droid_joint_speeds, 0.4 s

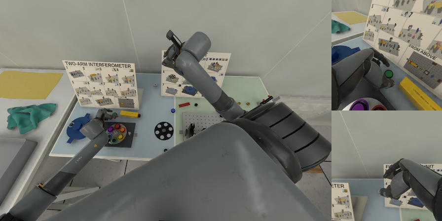R joints 4 37 -5 137 17 -84 88, 545 -266 320, 45 46 -77, 71 -71 -1, 19, tips 17 22 123, 26 71 125, 6 44 75, -13 40 66. L joints 18 45 -58 98 -2 -40 121, 571 116 29, 22 -58 -79, -87 -48 11, 26, tips 17 -17 124, 26 -75 125, 6 -44 74, -13 -40 67. Torso joints 796. Base. Head -28 60. Camera 108 -31 673, 44 -23 -87, -47 -88 0

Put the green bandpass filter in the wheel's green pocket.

[0.00, 0.00, 0.00, 0.00, 0.00, 0.00, 0.00, 0.80, 0.000, 0.000, 0.000, 0.000, 0.000, 0.000, 0.000, 0.000, 0.000, 0.000, 0.000, 0.000, -0.01, -0.10, 0.00, -0.16, -0.06, 0.08, 0.00, 0.72, 0.000, 0.000, 0.000, 0.000, 0.000, 0.000, 0.000, 0.000, 0.000, 0.000, 0.000, 0.000, 0.000, 0.000, 0.000, 0.000, 0.00, 0.00]
